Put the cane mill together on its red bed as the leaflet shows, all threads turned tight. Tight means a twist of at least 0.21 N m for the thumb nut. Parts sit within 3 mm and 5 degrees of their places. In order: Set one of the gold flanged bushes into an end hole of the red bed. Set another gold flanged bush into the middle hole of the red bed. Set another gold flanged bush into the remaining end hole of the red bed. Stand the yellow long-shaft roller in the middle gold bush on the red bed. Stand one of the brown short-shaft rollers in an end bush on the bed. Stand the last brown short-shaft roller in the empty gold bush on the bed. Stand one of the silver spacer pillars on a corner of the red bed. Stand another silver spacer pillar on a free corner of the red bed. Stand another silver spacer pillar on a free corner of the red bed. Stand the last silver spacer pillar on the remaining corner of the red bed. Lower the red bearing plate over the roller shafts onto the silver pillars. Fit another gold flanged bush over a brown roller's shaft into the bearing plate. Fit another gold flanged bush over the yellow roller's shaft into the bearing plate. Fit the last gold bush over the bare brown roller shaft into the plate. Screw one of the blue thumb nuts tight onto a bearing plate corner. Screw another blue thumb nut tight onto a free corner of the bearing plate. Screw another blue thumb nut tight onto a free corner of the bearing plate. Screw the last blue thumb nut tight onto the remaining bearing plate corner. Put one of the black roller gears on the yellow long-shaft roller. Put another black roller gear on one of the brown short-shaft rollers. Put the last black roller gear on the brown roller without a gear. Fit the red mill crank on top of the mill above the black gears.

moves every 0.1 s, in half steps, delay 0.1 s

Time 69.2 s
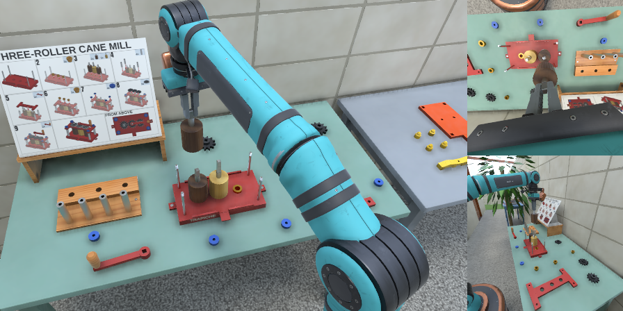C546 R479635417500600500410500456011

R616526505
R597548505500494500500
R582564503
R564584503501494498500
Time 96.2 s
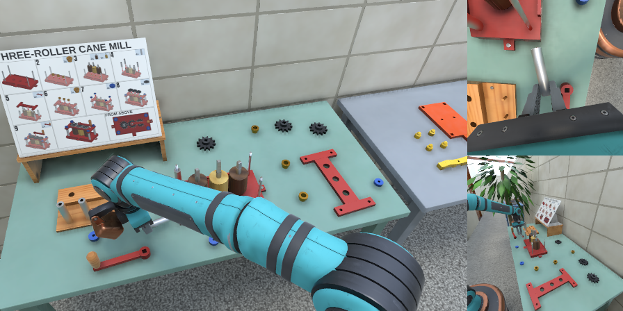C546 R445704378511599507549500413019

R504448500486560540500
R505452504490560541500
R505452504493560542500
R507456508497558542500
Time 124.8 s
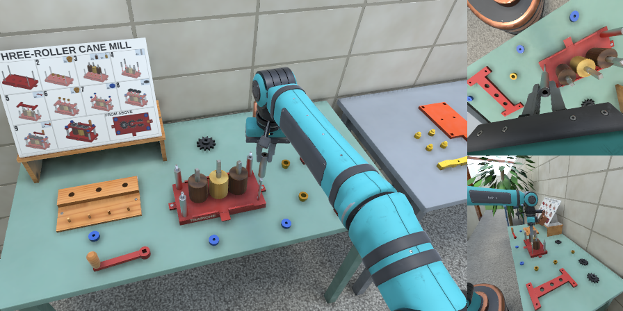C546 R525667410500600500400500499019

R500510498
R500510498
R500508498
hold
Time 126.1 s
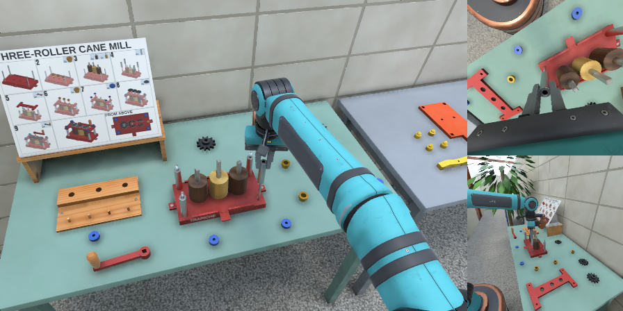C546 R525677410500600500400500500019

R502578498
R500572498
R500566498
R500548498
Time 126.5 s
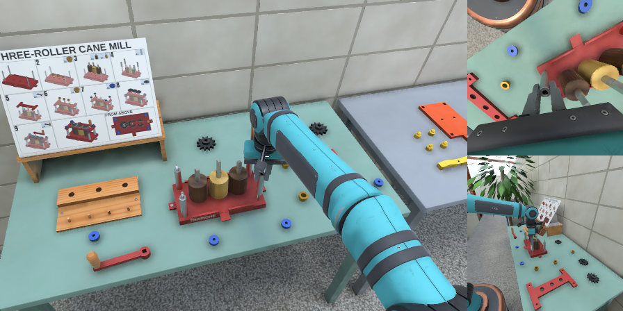C546 R525689410500600500400500500019

R500532498
hold
hold
hold
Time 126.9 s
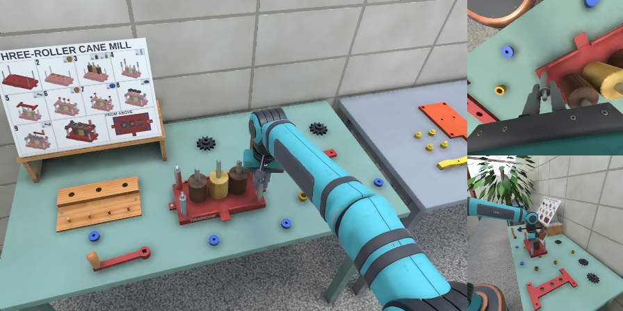C546 R525696410500600500400500500019

hold
R500498498500500500512
hold
hold
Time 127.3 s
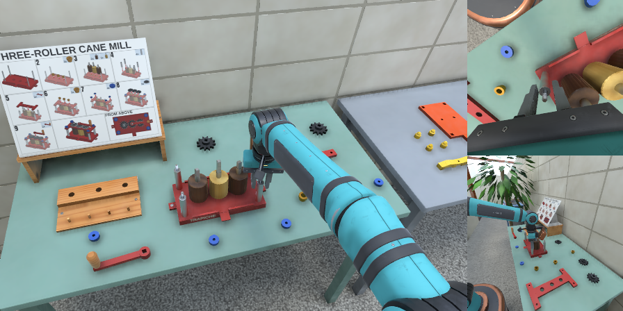C546 R525696410500600500400500500031

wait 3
R502474498
R502450498
R506426500500498500500
R512418502
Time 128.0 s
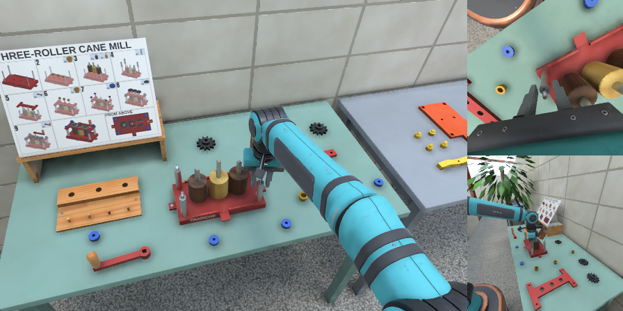C546 R525693410500600500400500500031

R530422510500496500500
R552436516500494500538
R580456527500490500500
R603476536500486500500
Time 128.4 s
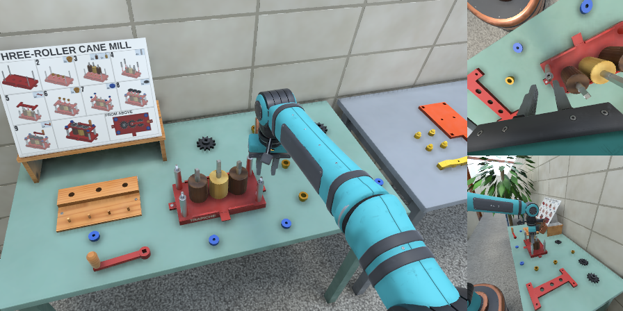C546 R529681411500600500400500498039

R625496544500484500500
R639514550500480500500
R648528552500478498500
R649538552500476498500
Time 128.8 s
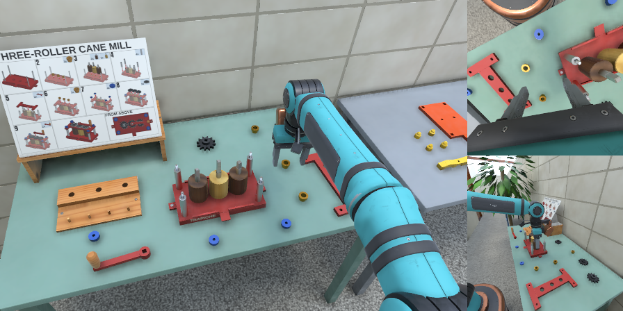C546 R547679418499600500401499489069

R648548551500478498500
R643558551500478498500
R633566546500480498500
R618574540500482498500
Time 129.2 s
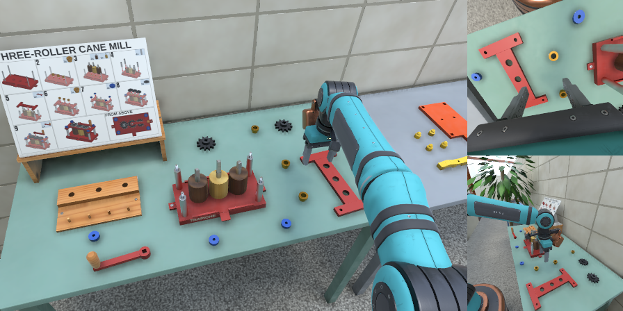C546 R571686427499600499403499477069

R597584532501486498500
R576590525502490499500
R550586516503494499500
R529572508
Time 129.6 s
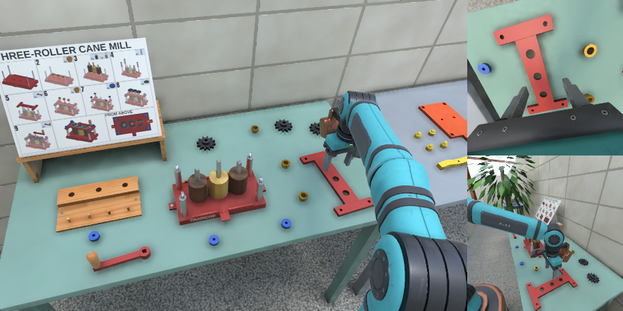C546 R588699433500600499405499468069

R512548502501498498500
hold
hold
hold
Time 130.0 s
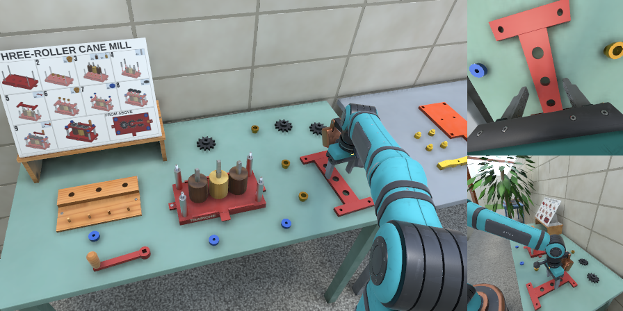C546 R592709435500600500406500467069

hold
R501510498
R501522498
R501534496
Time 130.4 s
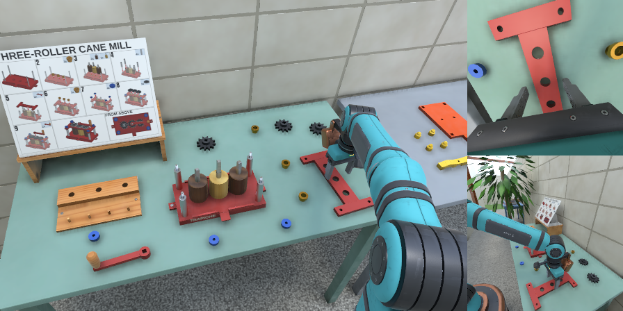C546 R592710435500600500406500467069

R499536497
R499530497
R499522497
hold
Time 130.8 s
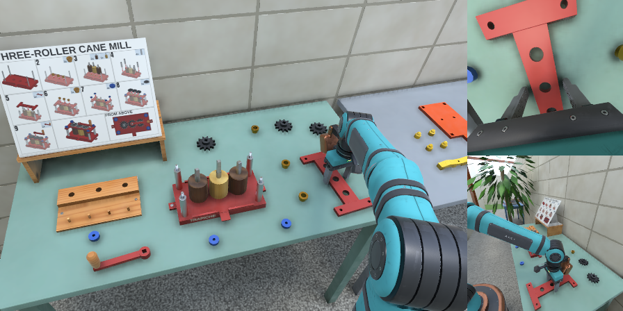C546 R592716434500600500406500467069

hold
hold
R501498498500500500460
R501498498500500500460
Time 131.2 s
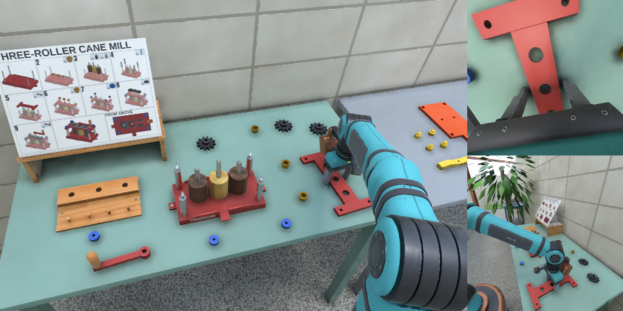C546 R592717434500600500406500467068

R501498498500500500460
R499498497500500500490
R499498497500500500490
R499498497500500500490
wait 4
R499472497502496501500
R495444496502492501500
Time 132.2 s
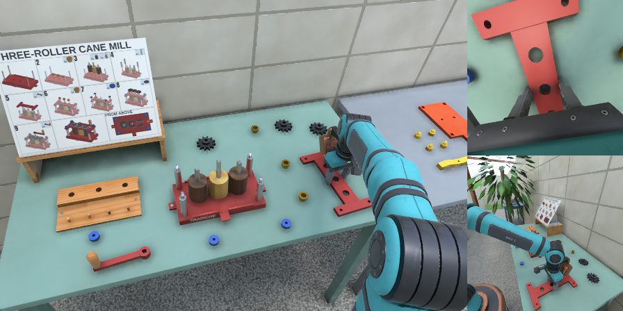C546 R592717434500600500406500467052

R483408494502484501500
R467386490500478500500
R447378488500468500500
R428382484500462500500
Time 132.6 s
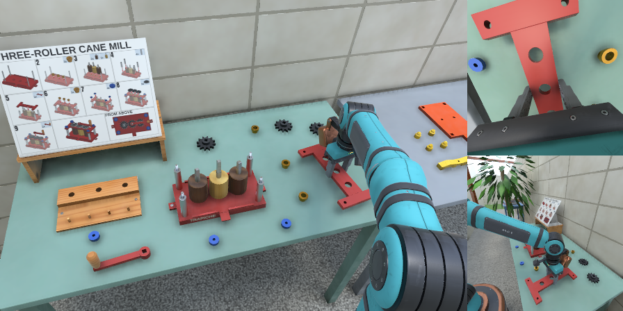C546 R589704434500600500409500458052

R410390480500454500500
R395400475499448502500
R379408473499442502500
R366416470500436503500
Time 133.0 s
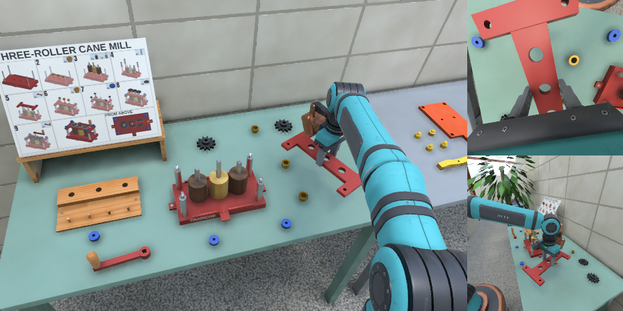C546 R574687431501600500423500436052

R356424468501430501500
R349430467501428501500
R346434467500426500500
R344438467498428501500
